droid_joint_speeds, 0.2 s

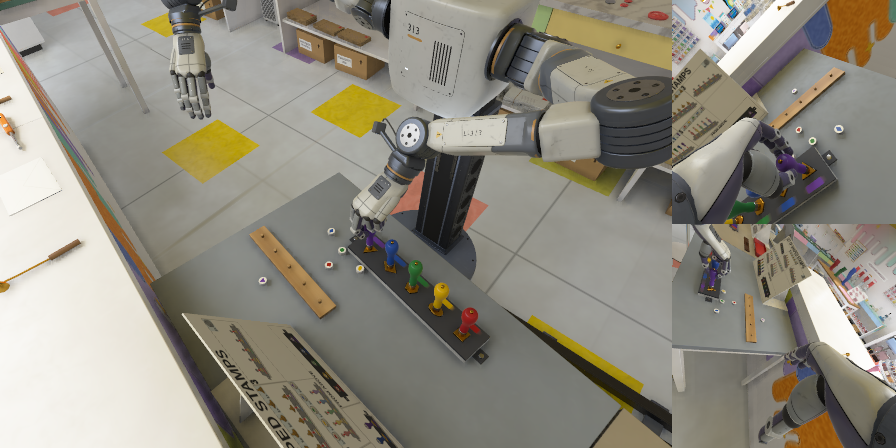R joints -39 117 42 97 129 -55 -32, 539 -319 1113, 0 0 -100, 65 76 0, 96, tips 15 -12 123, 21 106 124, 4 106 125, -13 107 122, -28 104 102. L joints 115 44 -127 131 51 -58 90, 472 135 960, -1 1 -100, -98 19 1, 19, tips 16 -29 124, 24 -62 125, 5 -64 125, -10 -41 57, -22 -41 51. Torso joints 696. Base. Camera 885 500 1638, -42 -48 -77, -71 70 -5

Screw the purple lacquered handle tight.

[0.01, 0.00, 0.00, 0.00, 0.00, -0.01, 0.01, 0.00, 0.000, 0.000, 0.000, 0.000, 0.000, 0.000, 0.000, 0.000, 0.000, 0.000, 0.000, 0.000, 0.000, 0.000, 0.000, 0.38, 0.22, -0.49, -0.21, 0.53, 1.38, -1.88, 0.96, 0.000, 0.000, 0.000, 0.002, -0.005, 0.004, 0.000, 0.000, 0.000, -0.005, -0.009, -0.005, 0.000, 0.000, 0.000, -0.006, 0.000, 0.000, 0.00]
